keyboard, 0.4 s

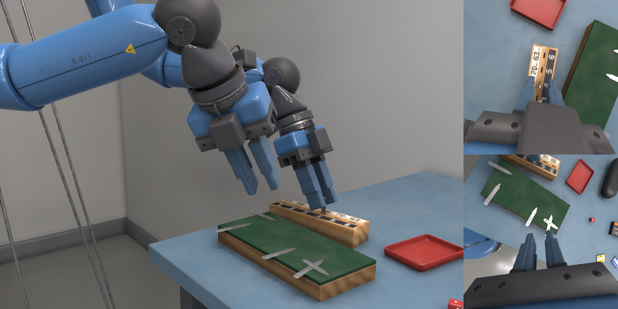R 37 190 625, 38 89 25, 91 -31 -28, 20. L 153 286 819, 32 90 -30, -69 0 -72, 24. Camera 1197, 0 24 97, 100 1 0

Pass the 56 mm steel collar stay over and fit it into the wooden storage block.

L> a5 r17 w5
